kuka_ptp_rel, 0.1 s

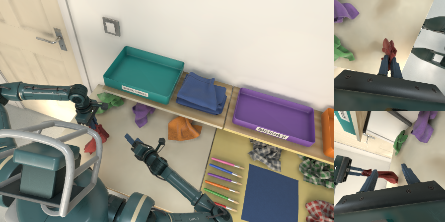R joints 44 56 -68 131 -153 21 -91, 418 -33 196, 52 81 -26, 38 -49 -78, 66. L joints 114 46 -103 117 109 -79 -18, 391 142 249, 0 -13 -99, -100 -7 1, 9. Torso joints 325. Base. Camera -83 -305 1167, 59 14 -80, 33 -94 7

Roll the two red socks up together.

L: PTP_REL {A1 0.53, A2 0.14, A3 1.77, A4 -0.85, A5 2.28, A6 -1.51, A7 -2.95}
L: GRIP(7.6)
